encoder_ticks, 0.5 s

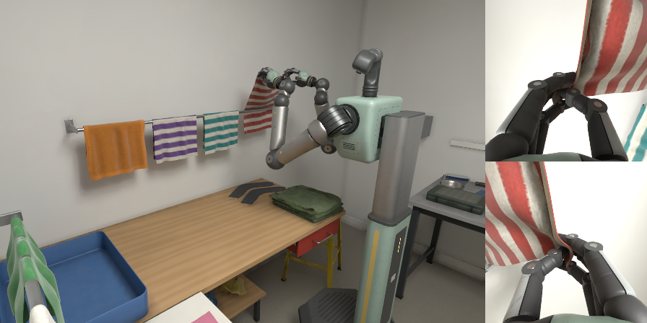R joints 46 -9 -23 129 36 -68 -26, 613 -80 1528, 95 20 24, -24 -6 97, 0, tips 0 -5 145, 23 -8 142, 0 8 149, -23 -12 139. L joints 46 8 -12 132 -15 -70 30, 610 123 1529, 95 -20 25, 25 -5 -97, 0, tips 0 -3 141, 23 7 142, 0 -13 151, -23 11 139. Torso joints 834. Base. Camera -581 1300 1550, 72 -63 -30, -65 -76 1
2567,1945,1781,3516,2463,1275,1749,0,0,-5,145,23,-8,142,0,8,149,-23,-12,139,2574,2142,1911,3550,1873,1257,2395,0,0,-3,141,23,7,142,0,-13,151,-23,11,139,834,0,0,2048

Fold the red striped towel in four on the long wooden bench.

2740,1994,1754,3465,2564,1183,1755,0,0,22,127,23,-15,139,0,-15,138,-23,-13,139,2696,1989,2013,3501,1737,1170,2369,1,0,-21,127,23,13,139,0,15,138,-23,12,139,834,0,0,2048
